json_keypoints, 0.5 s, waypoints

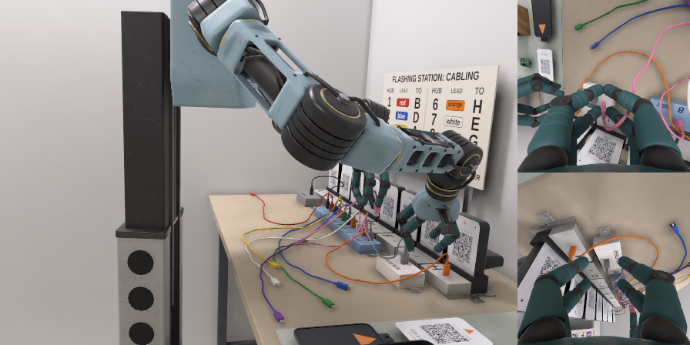R 484 -124 120, 1 49 -87, -100 3 1, 39, tips 19 -28 131, 19 27 131, -19 28 131, -19 -27 131. L 402 14 164, -4 -43 -90, -29 87 -40, 0, tips 19 6 131, 19 -7 130, -19 -10 131, -19 10 131. Base. Camera 148 -995 407, -1 98 -18, 100 2 3
{"right": {"points": [483.5, -182.2, 224.8, 513.8, -124.5, 119.8, 454.9, -122.6, 120.4], "thumb": [18.6, -27.8, 131.2], "index": [18.6, 27.3, 131.1], "middle": [-18.6, 27.7, 130.8], "ring": [-18.6, -26.9, 130.8]}, "left": {"points": [407.5, 65.4, 272.1, 399.3, 23.0, 159.7, 405.0, 5.6, 167.6], "thumb": [18.8, 5.9, 130.6], "index": [18.6, -7.4, 130.3], "middle": [-18.6, -10.2, 130.7], "ring": [-18.6, 10.2, 131.2]}, "base": [0.0, 0.0, 0.000]}

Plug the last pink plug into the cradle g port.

{"right": {"points": [521.3, -201.7, 220.7, 553.3, -144.1, 116.1, 494.1, -141.6, 116.2], "thumb": [18.6, -28.3, 131.2], "index": [18.6, 28.1, 131.0], "middle": [-18.6, 27.4, 130.8], "ring": [-18.6, -27.9, 130.4]}, "left": {"points": [470.6, 21.6, 260.1, 467.3, 26.7, 139.8, 471.8, 7.2, 140.5], "thumb": [19.0, 3.2, 129.4], "index": [18.6, -4.7, 129.3], "middle": [-18.6, -5.0, 128.9], "ring": [-18.6, 4.9, 129.2]}, "base": [0.5, 0.2, 0.001]}
